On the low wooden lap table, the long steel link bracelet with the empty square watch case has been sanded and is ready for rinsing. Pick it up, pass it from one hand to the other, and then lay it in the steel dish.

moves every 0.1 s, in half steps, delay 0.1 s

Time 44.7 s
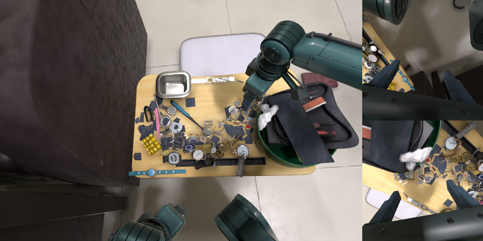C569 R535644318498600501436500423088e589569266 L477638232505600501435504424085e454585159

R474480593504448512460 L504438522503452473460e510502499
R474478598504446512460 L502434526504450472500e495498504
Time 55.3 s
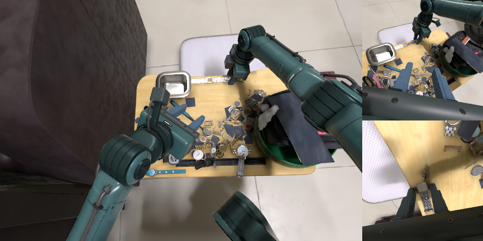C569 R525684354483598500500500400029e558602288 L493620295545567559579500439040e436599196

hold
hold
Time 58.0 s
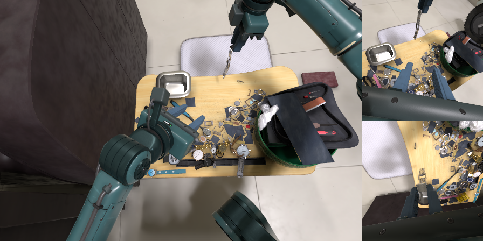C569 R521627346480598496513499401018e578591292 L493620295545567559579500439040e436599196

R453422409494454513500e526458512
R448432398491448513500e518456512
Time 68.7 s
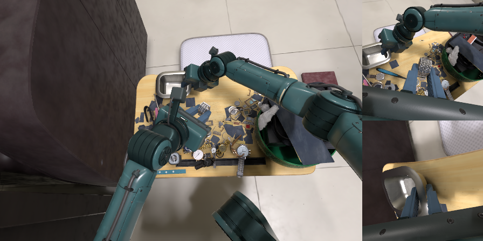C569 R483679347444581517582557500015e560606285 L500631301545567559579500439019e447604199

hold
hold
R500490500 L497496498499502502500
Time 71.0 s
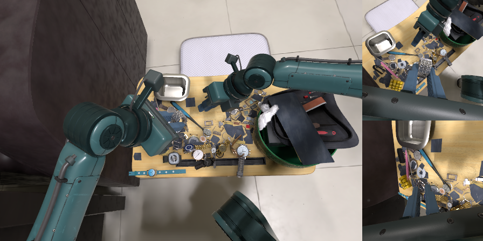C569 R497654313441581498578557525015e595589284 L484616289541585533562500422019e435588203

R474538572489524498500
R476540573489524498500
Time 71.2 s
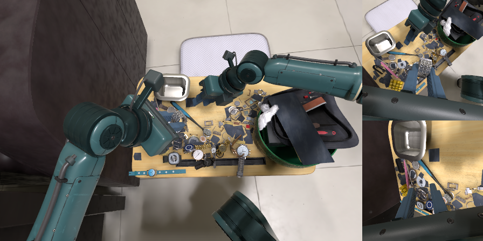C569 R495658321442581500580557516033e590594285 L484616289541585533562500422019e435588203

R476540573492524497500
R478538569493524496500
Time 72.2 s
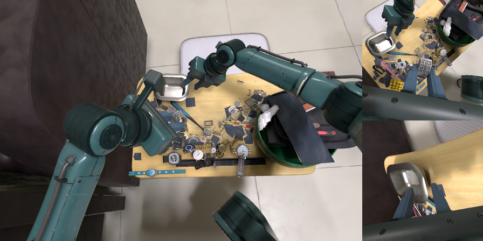C569 R488670342445583506583556491034e569602287 L484616289541585533562500422019e435588203

R491512499
R481528499
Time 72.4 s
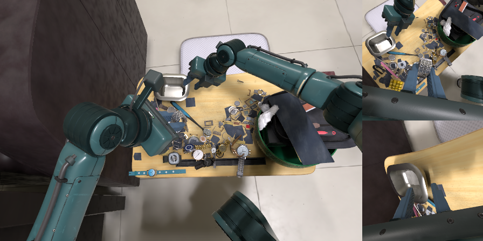C569 R488670342445583506582556490034e569602287 L484616289541585533562500422019e435588203

R478534500
R479532503500500500490
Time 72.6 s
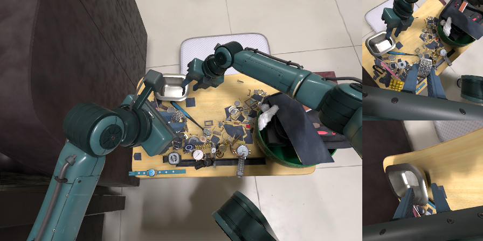C569 R486673342445583506583556490034e565604286 L484616289541585533562500422019e435588203

R479528503
R483524501
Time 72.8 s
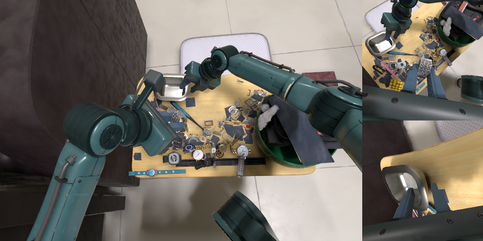C569 R484676342445583506582556490030e561605286 L484616289541585533562500422019e435588203

R490514501
hold
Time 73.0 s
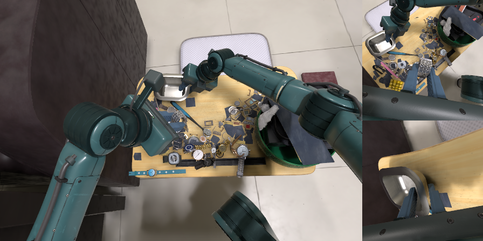C569 R482679342445583506582556490024e557606286 L484616289541585533562500422019e435588203

hold
R500500500500500500476
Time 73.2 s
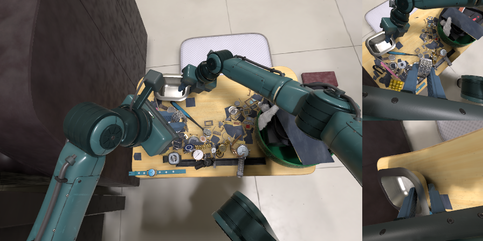C569 R481680342445583506582556490024e556606285 L484616289541585533562500422019e435588203

hold
hold
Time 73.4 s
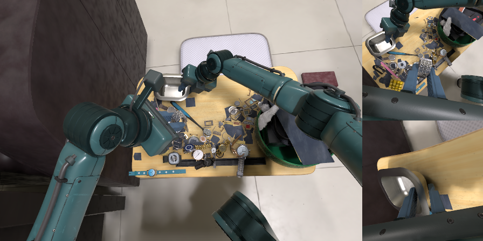C569 R481680342445583506583556490019e556606285 L484616289541585533562500422019e435588203

hold
hold
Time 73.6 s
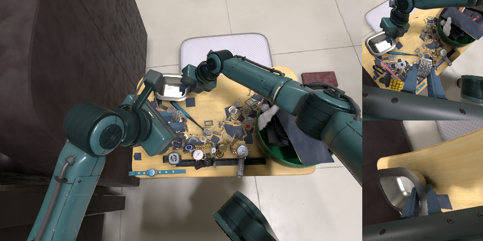C569 R481680342445583506583556490015e556606285 L484616289541585533562500422019e435588203

hold
R500490500
R500482500
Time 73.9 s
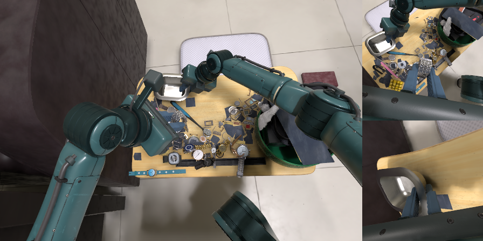C569 R481680342445583506583555490015e556606285 L484616289541585533562500422019e435588203

R499478502
R500480500
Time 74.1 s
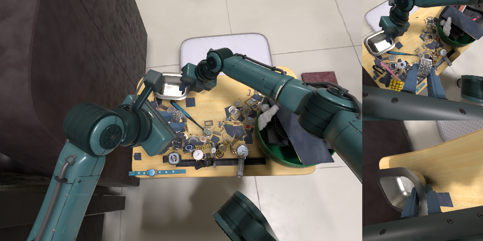C569 R481677342445583506583555490015e558606286 L484616289541585533562500422019e435588203

R502486501
R500494500
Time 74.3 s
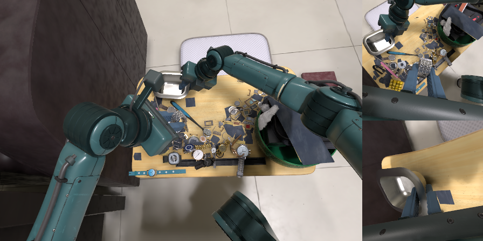C569 R481675342445583506583555490015e559605286 L484616289541585533562500422019e435588203

hold
hold
R500488500
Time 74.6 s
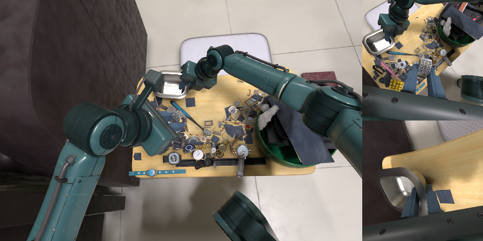C569 R481675342445583506583555490015e559605286 L484616289541585533562500422019e435588203

R501474498
R507456490502496501500
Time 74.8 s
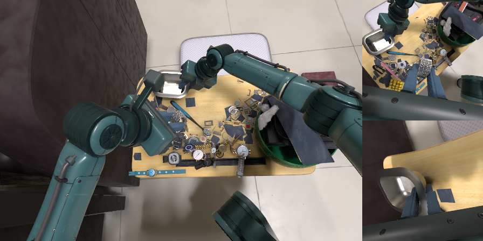C569 R481673342445583506583556490015e560605287 L484616289541585533562500422019e435588203

R514442476501490503500
R523434455499482502500
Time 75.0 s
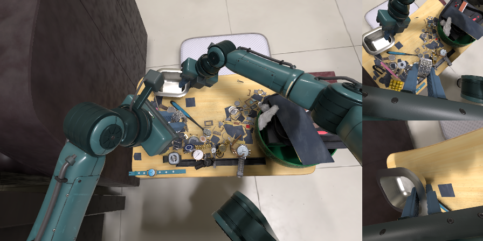C569 R482668341445583505583556493015e563603287 L484616289541585533562500422019e435588203

R534438434499474502500
R541446419500470500500e581464501
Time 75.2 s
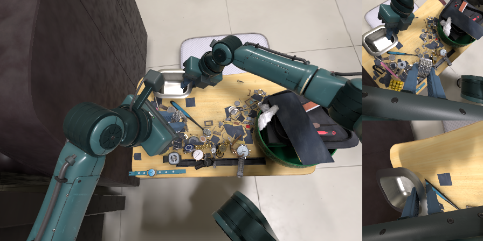C569 R485661335444583501583556499015e571601288 L484616289541585533562500422019e435588203

R545458410499466502500e576460498
R550470403497462501500
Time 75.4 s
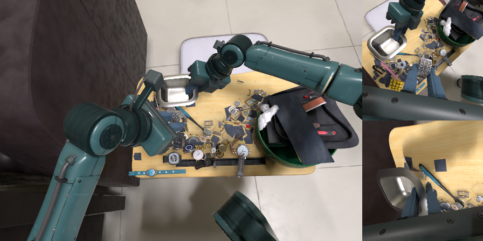C569 R490655326444583495583556509015e580597287 L484616289541585533562500422019e435588203

R549480405497462501500
R543490413499466502500
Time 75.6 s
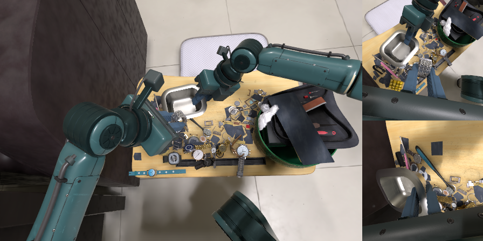C569 R495653315446583487580556520015e588593287 L484616289541585533562500422019e435588203

R535494425499472502500
R525498447498480499500
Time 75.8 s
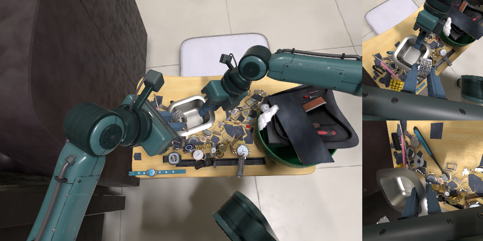C569 R499652306448583480577556530015e593589285 L484616289541585533562500422019e435588203

R515500469500488500500
R507500486
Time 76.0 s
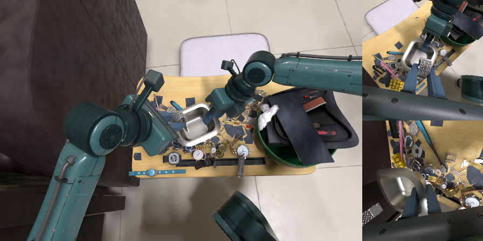C569 R502652301449583477575556535015e596587285 L484616289541585533562500422019e435588203

hold
hold
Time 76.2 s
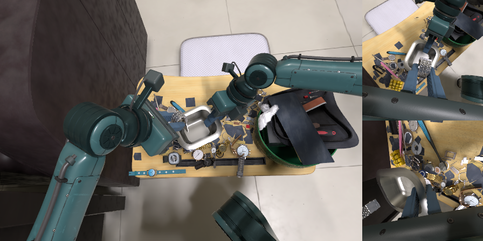C569 R502652300449583476575556536015e597586285 L484616289541585533562500422019e435588203

hold
hold
L501518498
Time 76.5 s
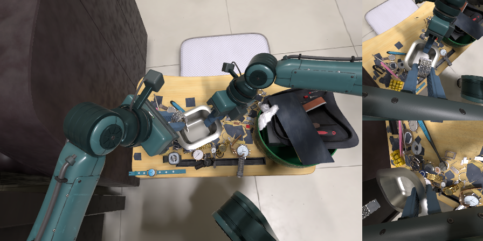C569 R502652300449583476575556536015e597586285 L484616289541585533562500422019e435588203

L501540498
L502560497
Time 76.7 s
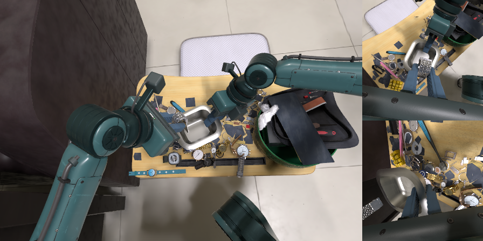C569 R502652300449583476575556536015e597586285 L485619288541585533562500422019e435589202

L504568498
L508562503
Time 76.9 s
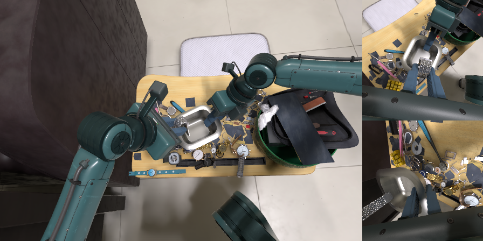C569 R502652300449583477575556536015e597586285 L485626288541585533562500422019e436592201

L512550508
L515544510
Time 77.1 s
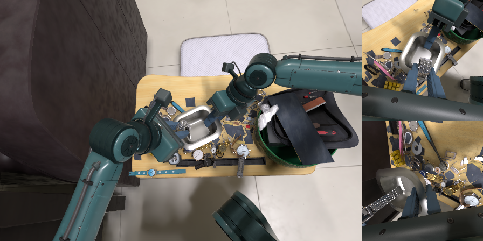C569 R502652300449583477575556536015e597586285 L486632289541585533562500421019e438595200

L518544512
L518540512
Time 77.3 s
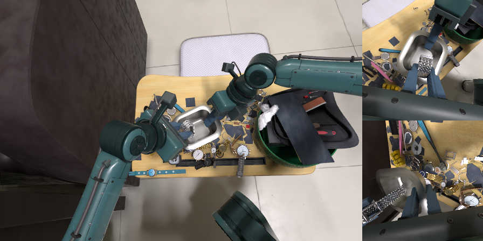C569 R502652300449583477575556536015e597586285 L488637290541585533562500421019e440597200

L516538513
L512536511
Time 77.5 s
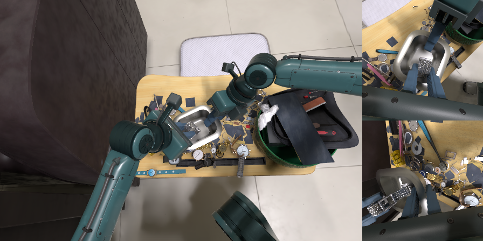C569 R502652300449583477575556536015e597586285 L490642291541585533562500421019e443598201

L509532508e514502507
L505528503
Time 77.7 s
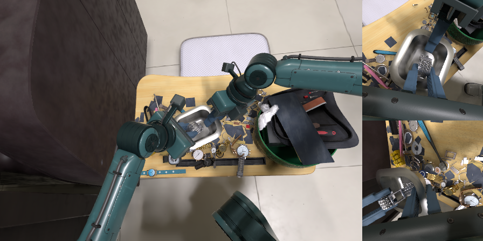C569 R502652300449583477575556536015e597586285 L491646292541585533562500422019e446599202

L502524501500500500514
L500514500500500500508
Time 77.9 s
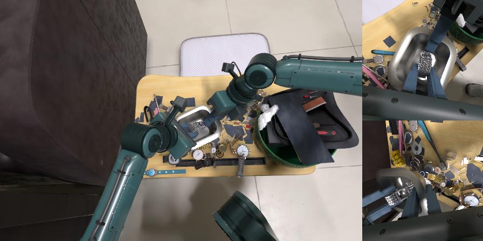C569 R502652300449583476575556536015e597586285 L491649293541585533562500421019e447599203

hold
R499496502499500502500
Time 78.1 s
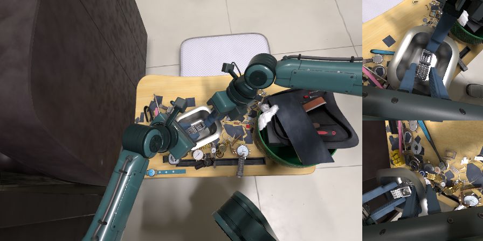C569 R502652300450583476575556536015e597586285 L491650293541585533562500421027e447599203

hold
R499498502
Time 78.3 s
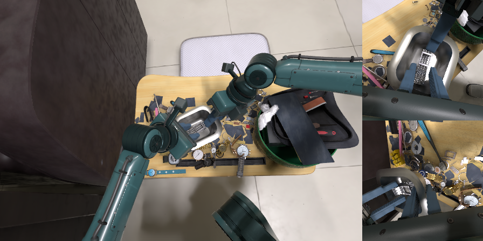C569 R502652300450583476575556536015e597586285 L491650293541585533562500421027e447600202

hold
hold
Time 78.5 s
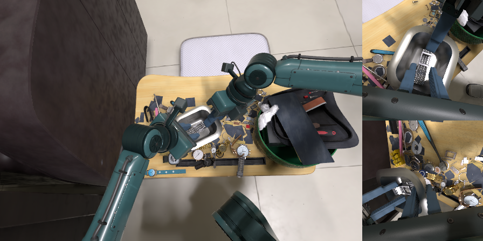C569 R502652300450583476575556536015e597586285 L491650293541585533562500422027e447600202

hold
L494486494
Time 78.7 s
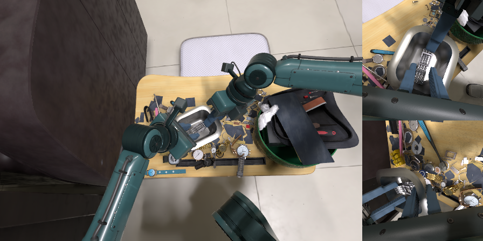C569 R502652300450583476575556536015e597586285 L491650293541585533562500422026e447600202

L487466487500500500519
L479440481
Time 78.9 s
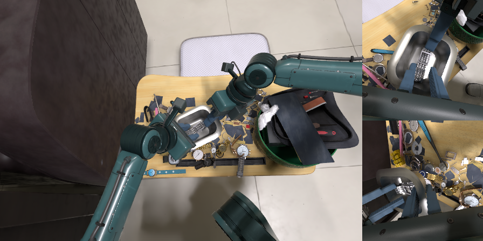C569 R502652300449583476575556536015e597586285 L490648292541585533562500421027e447600202

R499498502 L478422478
R491498521500506500500 L487414480e460474495
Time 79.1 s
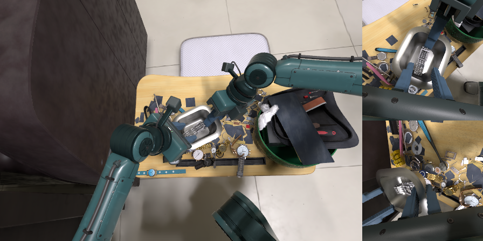C569 R502652300449583476575556536015e597586285 L488640290541585533562500422041e443599200

R480500544500514500500 L498416484
R470502571500522500500 L505432489
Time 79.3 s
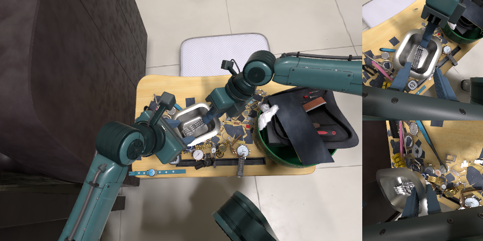C569 R501652303449583478576556533015e596587285 L487631287541585533562501422045e438596200

R461504592500526500500 L507456493
R456512598499528502500 L505478496
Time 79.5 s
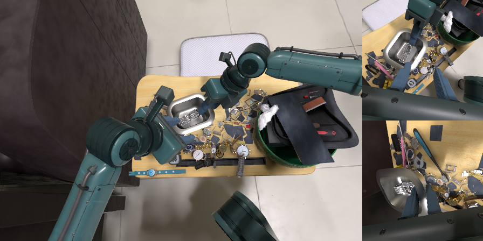C569 R497652312447583482579556526015e592590286 L487624286541585533562501422045e436594200

R456524598502530501500
R459538595502528501500
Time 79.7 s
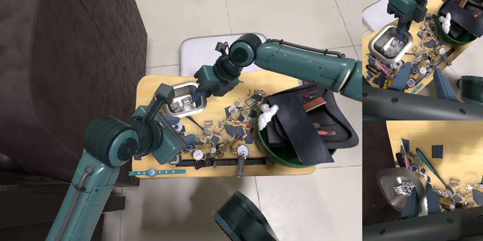C569 R493654323445583488581556517015e585594287 L488623286541585533562500422045e436593201

R460548589500526500500
R463554581500524500500
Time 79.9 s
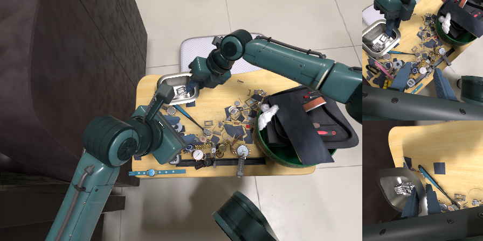C569 R488659333444583493582556509015e577598288 L488623286541585533562500422045e436593201

R468556570502522501500
R480560544502514501500
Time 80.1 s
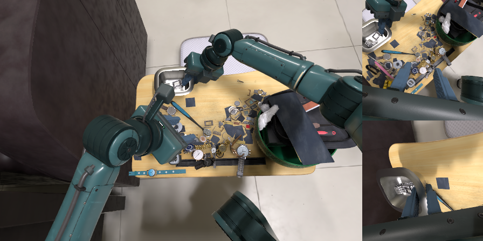C569 R484665342444583498583556501015e567601289 L488623286541585533562500422045e436593201

R491558521503506499500
R497546508
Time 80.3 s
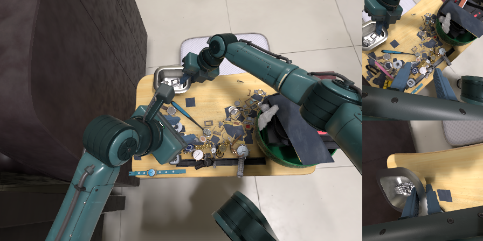C569 R483672346444583500583556498015e558602289 L488623286541585533562500422045e436593201

R501532503502502501500
R500520500
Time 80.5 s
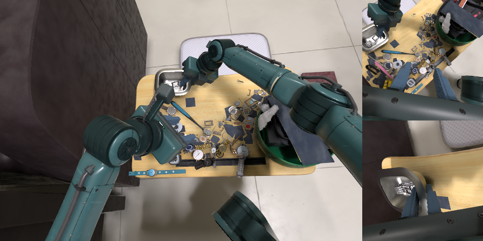C569 R482676346444583501583556498015e553603288 L488623286541585533562500422045e436593201

R500518500500500500514
R500510500500500500509
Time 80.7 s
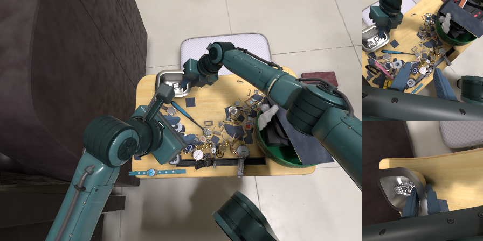C569 R483679346444583501583556498015e552604287 L488623286541585533562500422045e436593201

hold
hold
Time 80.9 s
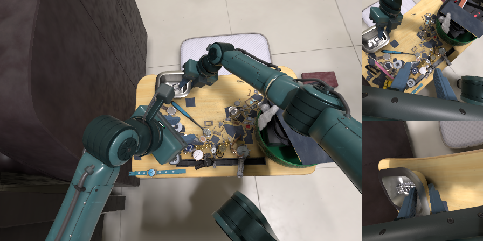C569 R482679346444583501583556497024e550604287 L488623286541585533562500422045e436593201

hold
hold
R512484501
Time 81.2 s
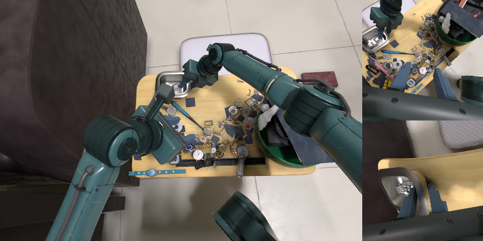C569 R483679346444583501583556497024e550604287 L488623286541585533562500422045e436593201

R523464501500500500526
R535444502
